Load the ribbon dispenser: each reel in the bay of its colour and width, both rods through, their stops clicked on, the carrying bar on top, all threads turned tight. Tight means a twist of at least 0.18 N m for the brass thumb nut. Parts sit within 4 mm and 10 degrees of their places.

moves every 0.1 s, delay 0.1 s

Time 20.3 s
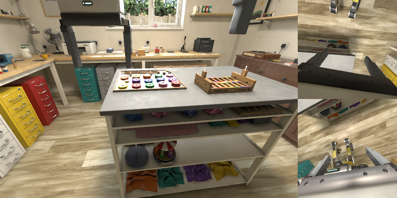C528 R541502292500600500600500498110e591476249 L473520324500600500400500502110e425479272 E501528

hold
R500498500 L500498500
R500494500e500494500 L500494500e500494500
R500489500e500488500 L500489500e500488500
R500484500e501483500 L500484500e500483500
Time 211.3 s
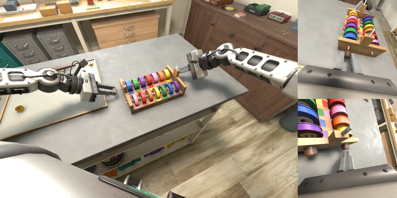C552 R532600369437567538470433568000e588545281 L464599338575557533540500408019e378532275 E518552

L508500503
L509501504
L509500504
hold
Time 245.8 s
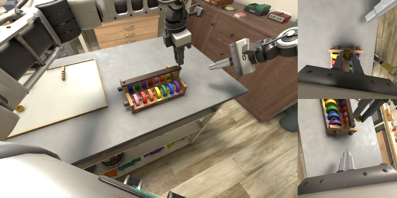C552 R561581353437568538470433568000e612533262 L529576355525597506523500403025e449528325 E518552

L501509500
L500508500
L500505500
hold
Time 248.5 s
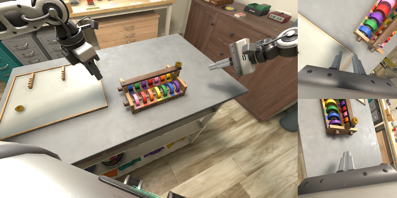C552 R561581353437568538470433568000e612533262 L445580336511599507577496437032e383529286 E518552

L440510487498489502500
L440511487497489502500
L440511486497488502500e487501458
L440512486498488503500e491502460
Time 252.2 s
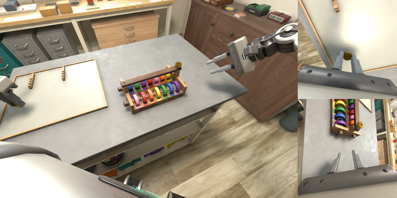C552 R559580352435571526445432549032e606533269 L380596319500600500600500492023e373529249 E518552

R483494499510466489500 L554481507499498500500
R480493499510466488500 L555483507499498500500
R478492500511467488500 L555485507500498499500
R477492501511467488500 L556486506500498499500
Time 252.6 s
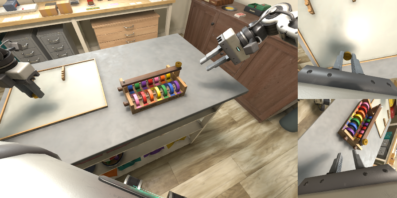C552 R552578352439579506422438509032e597531277 L401588322499600500600501495023e373529256 E518552

R477491501510466488500 L556486507500498500500
R477492502510466489500 L556487507500498500500
R477493503510467489500 L556488507500498499500
R478493502511467488500 L556488507500498499500
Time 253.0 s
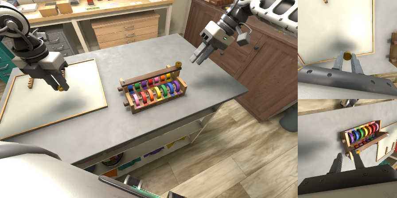C552 R542574352454589492421455458032e580526286 L426582325499600500600501497023e377529272 E518552

R479494503511467488500 L556488507500498499500
R483496503510467489500 L556489507500498500500
R485498503510466489500 L556491508500497500500
R489500504510466488500 L557493507500497499500
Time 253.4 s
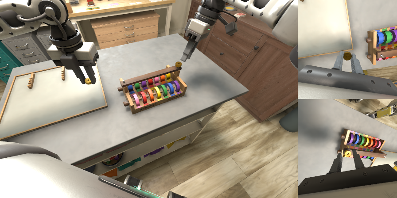C552 R532571354479597489453480414032e562521290 L454576329499600500600501501023e392530300 E518552

R492502504510468489500e489497502 L554494507500497499500e540486536
R495503502509473491500e502491499 L541498505500497500500
R499503501507480493500 L527502503501497500500
R500502501503489496500 L513503501
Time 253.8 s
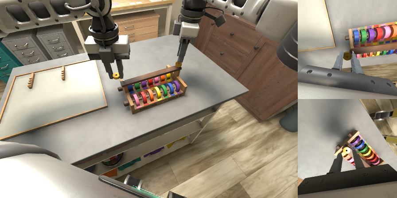C552 R529572355498600498494498400032e560518290 L474575331499600500600501506023e406526312 E518552

hold
L500500501
L500500500
hold
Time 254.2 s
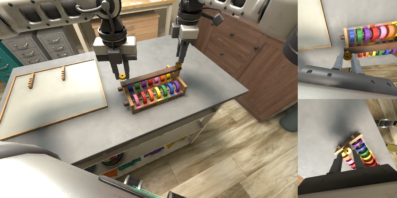C552 R529573355500600500501500400032e559518290 L477576332500600500600500506023e407526313 E518552

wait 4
L500501500
L500503501501500500500
L500505501
L500507500
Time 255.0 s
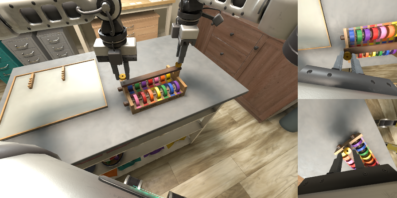C552 R529573355500600500500500400032e559518290 L477577332500600501600500506023e407527313 E518552

L500508500
L500508500
L500506500
hold
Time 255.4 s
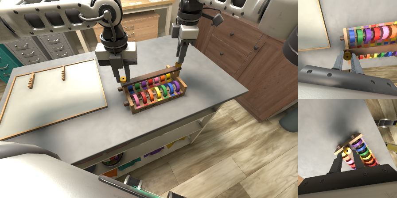C552 R529573355500600500500500400032e559518290 L477580332500600501600500506023e407528312 E518552

hold
hold
R500504500500487500500 L500499500500500500510
R500509500500474500500 L500499500500498500509
R501514500500463500500 L500500500500490500500
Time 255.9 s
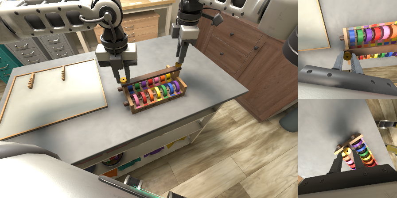C552 R529574355500600500514500401032e560519290 L477580332500600501600500507033e407528312 E518552

R501516500500457500500 L500501500500481500500
R500513500500463500500 L500501500500472500500
R500509500500471501500 L500501500499466500500
R500505500500473500500 L500501500499470500500
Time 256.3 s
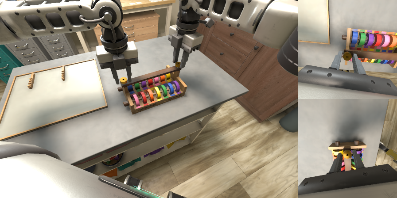C552 R529580355500600500561500421032e560522290 L477580332500600501594500533032e407528313 E518552

R501502500500474500500 L500501500500478500500
R500500500500484500500 L500501499500489500500
R500500500500495500500 L500500499500497500500
L500500500
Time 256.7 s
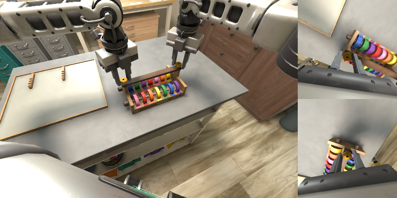C552 R529581355500600500585500447032e561523290 L477581331500600500578500563032e407529313 E518552

hold
R500500500500500500485 L500500500500500500485
hold
L500500500
